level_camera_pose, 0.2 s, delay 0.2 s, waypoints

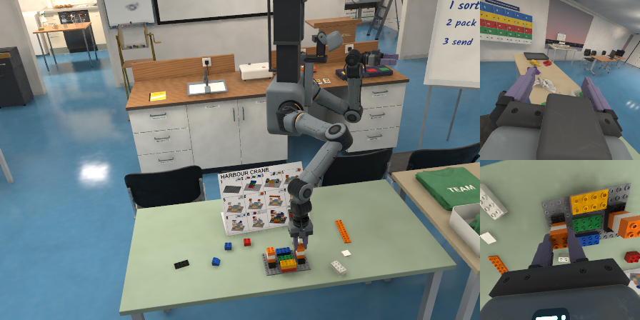R 188 1170 1278, 0 100 -1, -99 0 -12, 30. L 748 592 1972, 91 -2 -42, -42 -3 -91, 94. Base. Camera 2014, -3 50 87, 100 6 0
R547792569500600499401500488030 L687648743591498458458497409094 B500500500

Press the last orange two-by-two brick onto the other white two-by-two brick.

R547792569500600500401500488037 L687648743591499458458497409094
